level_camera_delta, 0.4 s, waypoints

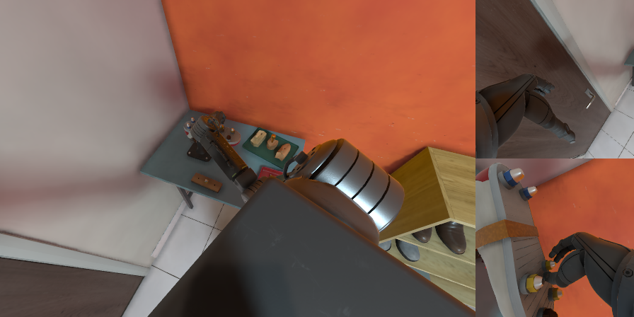R -71 564 582, 41 85 33, -19 -27 94, 27, tips 12 18 104, 20 58 105, 5 57 105, -8 34 52, -18 33 47. L -522 -29 -199, 0 100 0, 76 0 -65, 81, tips 13 10 103, 18 -89 104, 3 -89 105, -11 -90 102, -24 -88 86. Base. Head -50 54. Camera 1523, 0 81 58, 100 0 0

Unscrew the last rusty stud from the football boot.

R502484499500499500498t501503500i500499500m500502500r500500502l501500502 L500500500500500500500 B500500499
